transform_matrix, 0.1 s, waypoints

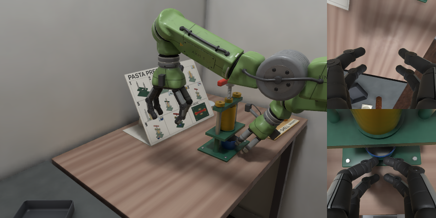R 501 20 34, 53 1 -85, 1 -100 -1, 7, tips 19 -12 146, 18 11 147, -18 11 146, -18 -12 146. L 629 280 199, 0 0 -100, -97 -25 0, 60, tips 19 38 146, 18 -38 147, -18 -37 146, -18 37 146. Base. Camera 149 817 522, 63 -67 -39, -73 -68 0
right matrix: 0.848 0.014 0.530 0.501 0.009 -1.000 0.013 0.020 0.530 -0.006 -0.848 0.034; gripper: 0.007; thumb: 0.019 -0.012 0.146; index: 0.018 0.011 0.147; middle: -0.018 0.011 0.146; ring: -0.018 -0.012 0.146
left matrix: 0.253 -0.967 -0.002 0.629 -0.967 -0.253 0.002 0.280 -0.003 0.002 -1.000 0.199; gripper: 0.060; thumb: 0.019 0.038 0.146; index: 0.018 -0.038 0.147; middle: -0.018 -0.037 0.146; ring: -0.018 0.037 0.146
base: 0.000 0.000 0.000

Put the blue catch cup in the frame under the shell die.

right matrix: 0.848 0.014 0.530 0.512 0.008 -1.000 0.012 0.020 0.530 -0.006 -0.848 0.034; thumb: 0.019 -0.013 0.147; index: 0.018 0.012 0.147; middle: -0.018 0.012 0.146; ring: -0.018 -0.013 0.147
left matrix: 0.253 -0.967 -0.002 0.629 -0.967 -0.253 0.003 0.280 -0.004 0.002 -1.000 0.199; gripper: 0.059; middle: -0.018 -0.038 0.147; ring: -0.018 0.038 0.146
